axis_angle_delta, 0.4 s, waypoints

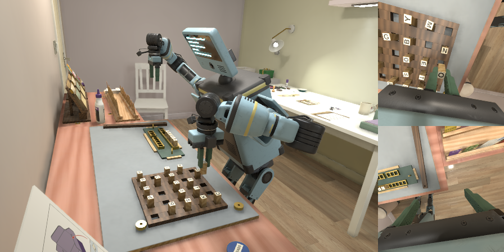R 365 -350 1257, 0 0 -100, 0 -100 0, 110. L 398 403 1090, 0 0 -100, -100 0 0, 16. Base. Camera 761 1087 1509, -38 -86 -35, -92 39 4

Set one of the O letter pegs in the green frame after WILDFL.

right position: 0.0 0.0 0.0
left position: -0.1 -8.0 4.1; rotation: 0.22 0.91 -0.36 0.2; gripper: 0.0
base: 0.0 0.0 0.0
